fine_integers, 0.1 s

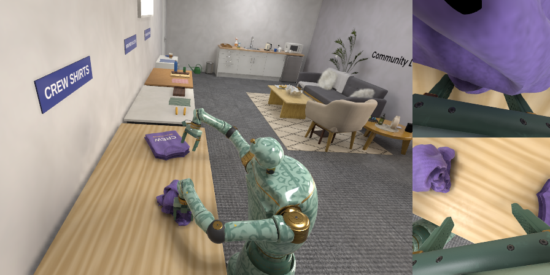R 467 -471 1026, 30 17 -94, 50 -87 0, 110. L 529 -82 803, 0 2 -100, -98 18 0, 80. Base. Camera 680 826 1781, -22 -86 -46, -98 19 9
46692,-47094,102598,-29033,-7777,-5244,11000,52943,-8193,80297,-19991,24068,161,7974,0,0,0

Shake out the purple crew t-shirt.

46698,-47097,102589,-29033,-7776,-5243,11000,52990,-8217,80330,-19987,24060,152,6974,0,0,0
